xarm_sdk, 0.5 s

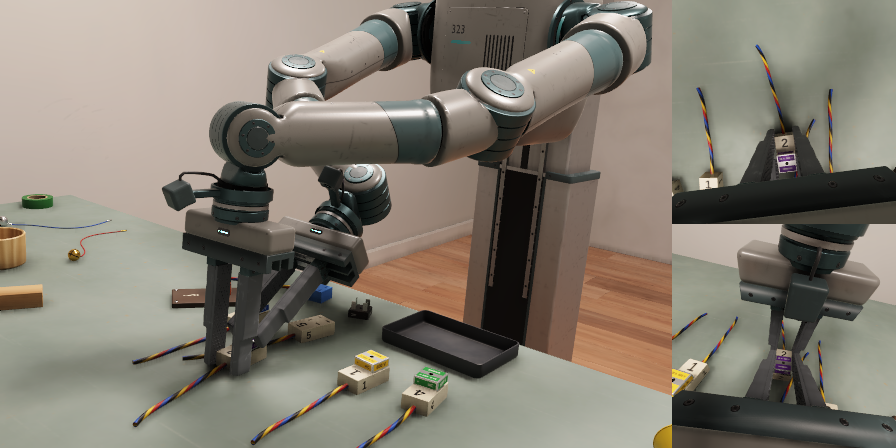R 804 211 39, 84 16 -52, 22 -98 4, 28. L 841 218 14, 9 2 -100, 21 -98 0, 30. Camera 1268 854 376, -66 -71 -25, -74 67 5
right.set_servo_cartesian([803.9, 211.0, 38.7, 175.4, -58.3, 16.4])
right.set_gripper_position(185)
left.set_servo_cartesian([841.0, 218.1, 14.3, 180.0, -5.5, 12.3])
left.set_gripper_position(199)

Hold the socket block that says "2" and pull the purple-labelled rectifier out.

right.set_servo_cartesian([804.0, 211.6, 42.8, 175.1, -59.2, 16.6])
right.set_gripper_position(0)
left.set_servo_cartesian([840.9, 217.3, 10.1, 180.1, -5.8, 12.3])
left.set_gripper_position(2)
